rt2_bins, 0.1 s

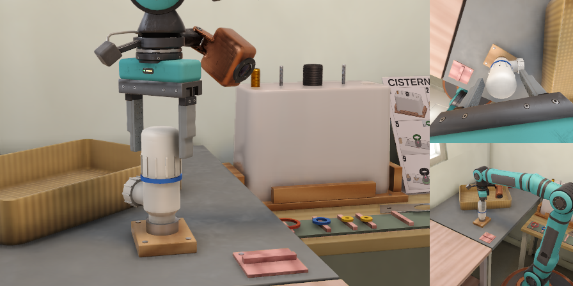R 540 -77 142, 0 0 -100, 69 -72 0, 76. Camera 661 829 326, -21 -96 -19, -98 21 0

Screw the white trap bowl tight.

0 128 128 143 128 128 128 78
